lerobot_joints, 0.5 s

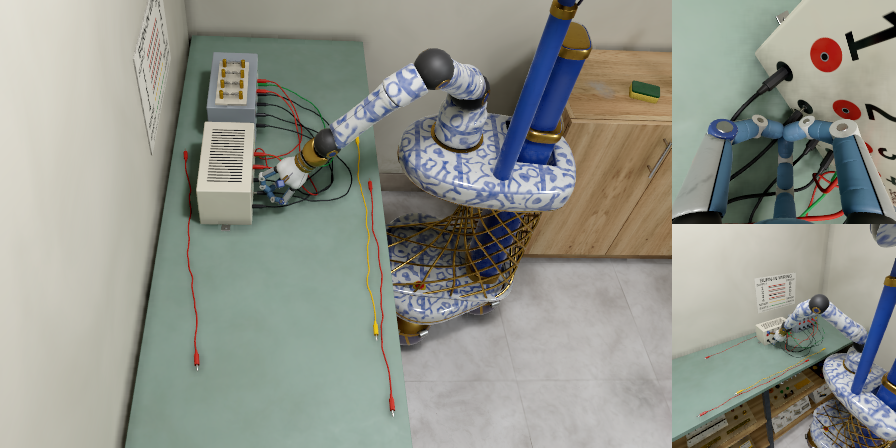R joints -59 46 -33 104 13 4 84, 599 275 41, 62 4 -78, 45 -84 31, 1, tips 0 -9 133, 6 3 130, -8 6 134. Torso joints 487. Base. Camera 438 1528 1397, -2 -65 -76, -100 -6 7
{"j1.pos": -59.4, "j2.pos": 45.7, "j3.pos": -33.1, "j4.pos": 103.6, "j5.pos": 13.4, "j6.pos": 3.6, "j7.pos": 84.4, "grip.pos": 1, "thumb_x.pos": 0.0, "thumb_y.pos": -9.0, "thumb_z.pos": 133.4, "index_x.pos": 6.0, "index_y.pos": 3.5, "index_z.pos": 130.2, "middle_x.pos": -7.6, "middle_y.pos": 6.5, "middle_z.pos": 134.0, "t1.pos": 487.1, "forward.pos": 0.0, "left.pos": 0.0, "turn_left.pos": 0.0}

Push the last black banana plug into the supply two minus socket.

{"j1.pos": -71.1, "j2.pos": 54.2, "j3.pos": -42.8, "j4.pos": 112.7, "j5.pos": 17.8, "j6.pos": -20.8, "j7.pos": 91.3, "grip.pos": 3, "thumb_x.pos": 0.0, "thumb_y.pos": 7.2, "thumb_z.pos": 121.3, "index_x.pos": -8.2, "index_y.pos": -4.6, "index_z.pos": 117.2, "middle_x.pos": 12.5, "middle_y.pos": -7.4, "middle_z.pos": 113.9, "t1.pos": 486.9, "forward.pos": 0.0, "left.pos": 0.0, "turn_left.pos": 0.0}
